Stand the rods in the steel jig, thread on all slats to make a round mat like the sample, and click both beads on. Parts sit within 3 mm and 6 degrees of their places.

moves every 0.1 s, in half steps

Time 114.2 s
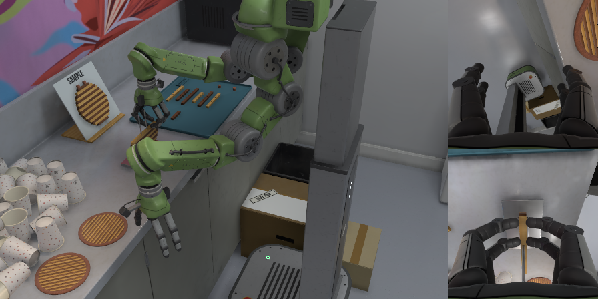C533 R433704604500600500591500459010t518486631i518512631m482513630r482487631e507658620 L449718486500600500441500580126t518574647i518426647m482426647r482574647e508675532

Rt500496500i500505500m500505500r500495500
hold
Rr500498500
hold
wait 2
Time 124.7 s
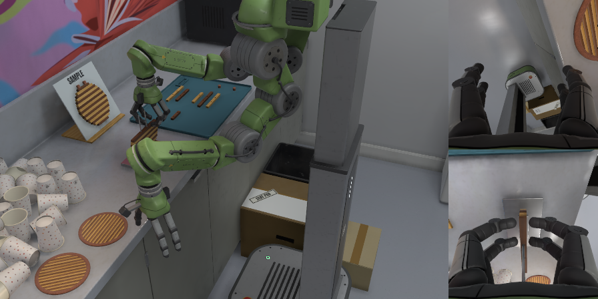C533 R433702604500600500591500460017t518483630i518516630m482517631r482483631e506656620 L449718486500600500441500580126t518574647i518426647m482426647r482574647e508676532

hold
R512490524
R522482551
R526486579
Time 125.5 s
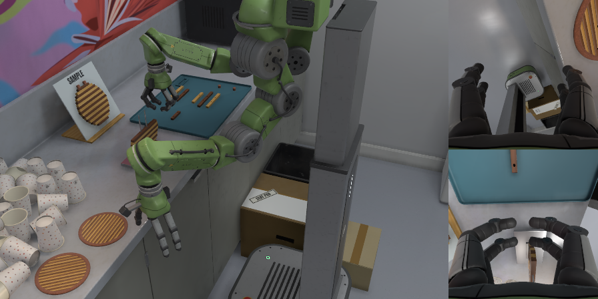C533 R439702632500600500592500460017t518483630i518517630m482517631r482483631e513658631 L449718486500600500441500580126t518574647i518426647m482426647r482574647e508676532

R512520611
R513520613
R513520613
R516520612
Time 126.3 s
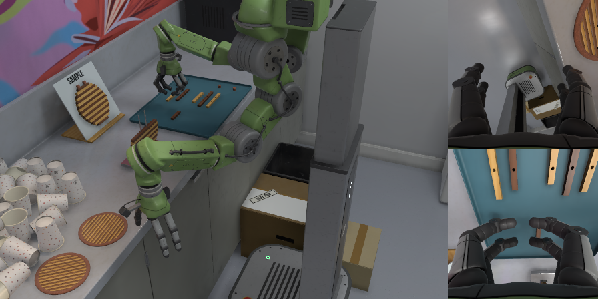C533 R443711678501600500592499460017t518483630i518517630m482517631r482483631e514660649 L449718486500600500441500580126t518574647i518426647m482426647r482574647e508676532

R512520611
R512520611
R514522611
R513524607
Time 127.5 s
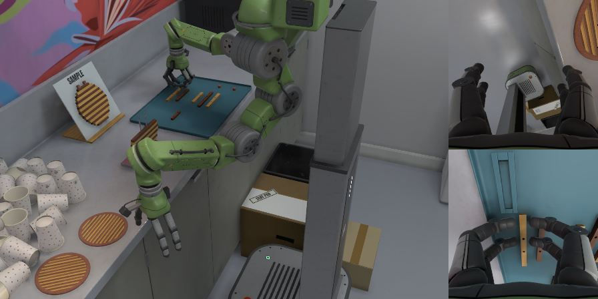C533 R447723717500600500591500460017t518483630i518517630m482517631r482483631e509657671 L449718486500600500441500580126t518574647i518426647m482426647r482574647e508676532

R502506499
R502514499
R502518499
R501514498
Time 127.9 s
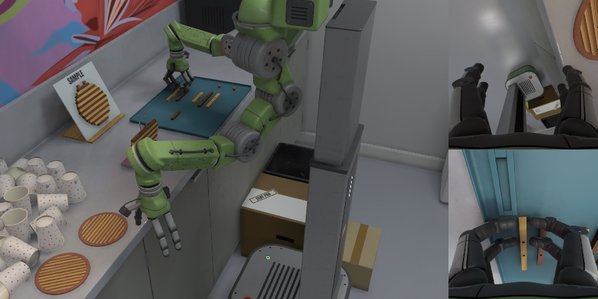C533 R447726717500600500591500460017t518483630i518517630m482517631r482483631e509658670 L449718486500600500441500580126t518574647i518426647m482426647r482574647e508676532

R502508499
hold
hold
Rt500504500i500497500m500497500r500503499
Rt500506500i500495500m500495500r500506499
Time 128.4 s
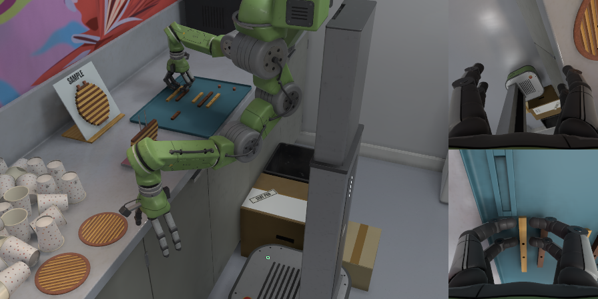C533 R447727717500600500591500460017t518483630i518516630m482516631r482483631e509659670 L449718486500600500441500580126t518574647i518426647m482426647r482574647e508676532

Rm500495500
Rt500504500i500495500m500495500r500505500
Rt500503500i500495500m500495500r500505500
Rt500498500i500499500m500498500
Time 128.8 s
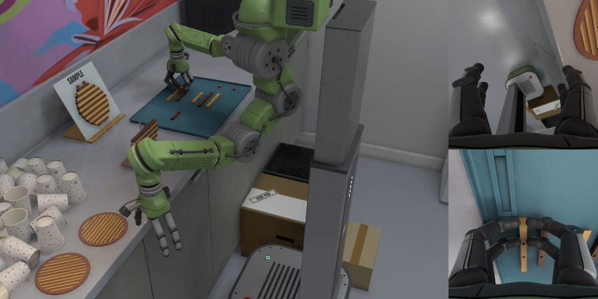C533 R447727717500600500591500460006t518489631i518511631m482511631r482489631e509659670 L449718486500600500441500580126t518574647i518426647m482426647r482574647e508676532

Rt500501499i500496498m500496498r500504498
Rt500502497i500494496m500494496r500506496
Rt500503498i500493496m500493496r500507496
Rt500504497i500493495m500492495r500508495
Ri500492495m500491495
Rt500505497m500491494r500509494
Ri500490494m500490494r500510494
Rt500506497m500489494r500511494
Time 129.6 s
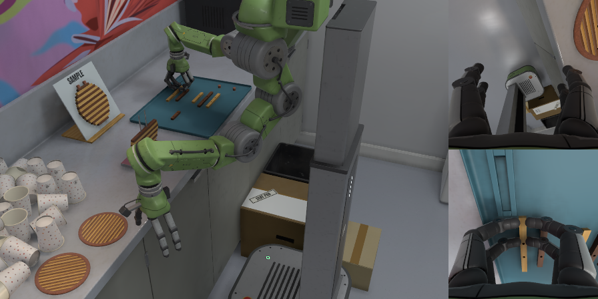C533 R447727716500600500592500460006t518488630i518511630m482511631r482488631e509659670 L449718486500600500441500580126t518574647i518426647m482426647r482574647e508676532

R501496498t500506496i500489493m500488493r500512493
R500472494
R498446485t500508496i500487492m500487492r500514492e500478492 Le498502499
R492434452t500508495m500486491r500514491
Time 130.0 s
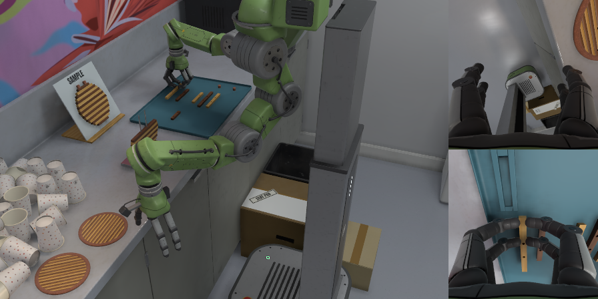C533 R447722715500600501592500460006t518488630i518511630m482511631r482488631e509657669 L449718486500600500441500580126t518574647i518426647m482426647r482574647e508676532

R487438418i500486491m500485491r500515491
R484446398t500509494i500485490m500484490r500516490
R481448393
R479450393t500510494i500483489m500483489r500517489
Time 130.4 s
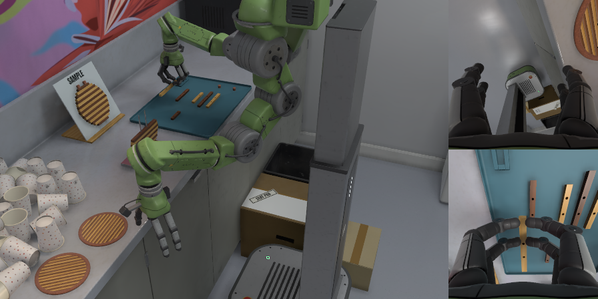C533 R443710697500600501592501460006t518488630i518511630m482511631r482488631e511656659 L449718486500600500441500580126t518574647i518426647m482426647r482574647e508676532

R479450393t500511493m500482488r500518488
R481450393
R481450393
R481448393
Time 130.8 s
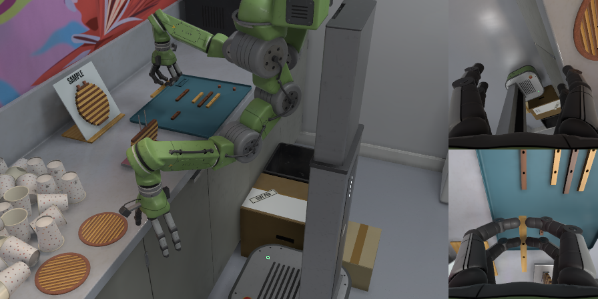C533 R438700675500600501591501460006t518489630i518511630m482511631r482488631e510653650 L449718486500600500441500580126t518574647i518426647m482426647r482574647e508676532

R481450393
R480450395
R480450395
R482450396
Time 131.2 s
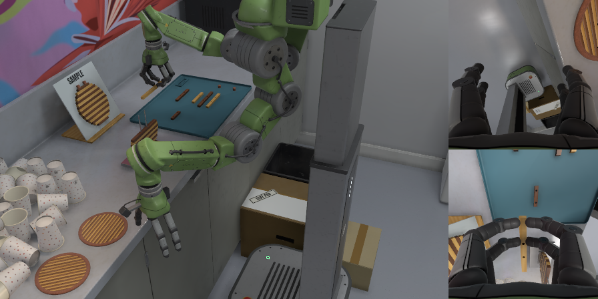C533 R434690653500600501591500460006t518489630i518511630m482511631r482488631e507648641 L449718486500600500441500580126t518574647i518426647m482426647r482574647e508676532

R483452394
R488460391
R495468387
R502480385
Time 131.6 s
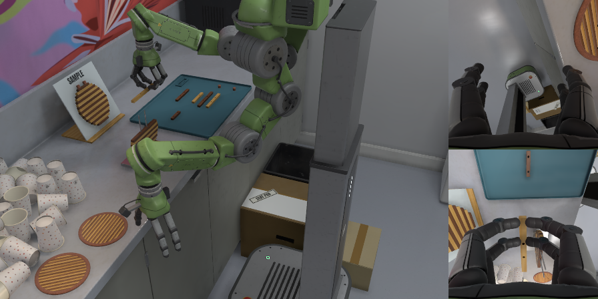C533 R430682630500600501591500460006t518489630i518511630m482511631r482488631e504643631 L449718486500600500441500580126t518574647i518426647m482426647r482574647e508676532

R507490388
R511498406
R510500432
R507500465
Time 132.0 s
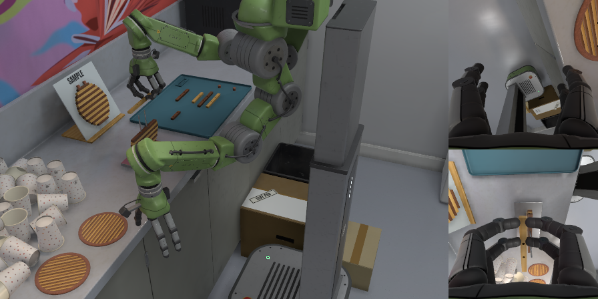C533 R431681610500600501591500460006t518489630i518511630m482511631r482488631e503642622 L449718486500600500441500580126t518574647i518426647m482426647r482574647e508676532

hold
hold
hold
R502498501
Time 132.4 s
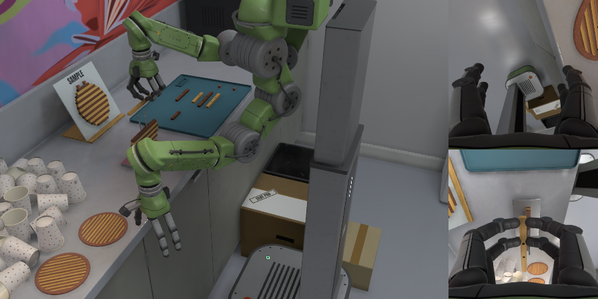C533 R431681609500600501591500460006t518489630i518511630m482511631r482488631e503643622 L449718486500600500441500580126t518574647i518426647m482426647r482574647e508676532

hold
R504498493
R508500484
R510500478
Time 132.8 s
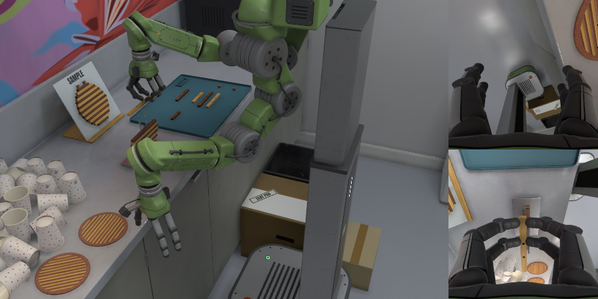C533 R432681607500600500591500460006t518489630i518511630m482511631r482488631e503643621 L449718486500600500441500580126t518574647i518426647m482426647r482574647e508676532

R508502477
R507504481
R505506489
R503510497
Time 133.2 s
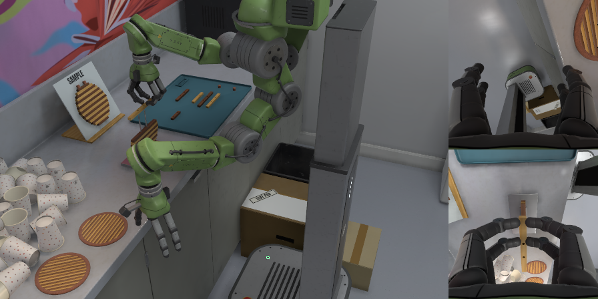C533 R432682603500600501591500460006t518489630i518511630m482511631r482488631e504644619 L449718486500600500441500580126t518574647i518426647m482426647r482574647e508676532

R504512501
R504512501
R504510501
R504508501
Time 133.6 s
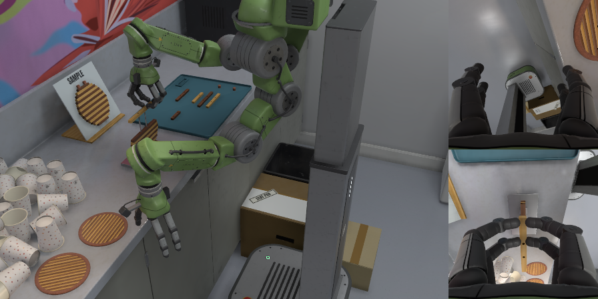C533 R432684603500600500591500460006t518489630i518511630m482511631r482488631e504646619 L449718486500600500441500580126t518574647i518426647m482426647r482574647e508676532

hold
hold
hold
R502520501
